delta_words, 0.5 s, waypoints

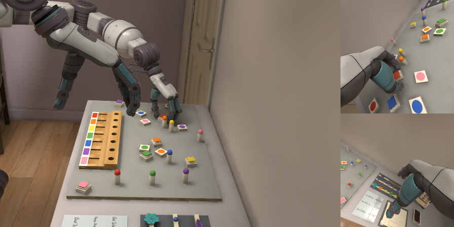R -126 333 705, 0 100 0, 100 0 7, 119, tips 21 -14 152, 30 130 154, 6 130 155. L 26 686 1377, 0 100 -1, -82 0 57, 46, tips 21 -25 153, 34 -92 154, 9 -91 154. Base. Camera 722, 3 44 90, 100 -8 0

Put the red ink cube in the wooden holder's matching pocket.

R right 0t500500500 L right 1 open 1t500500500i500500500m500500500
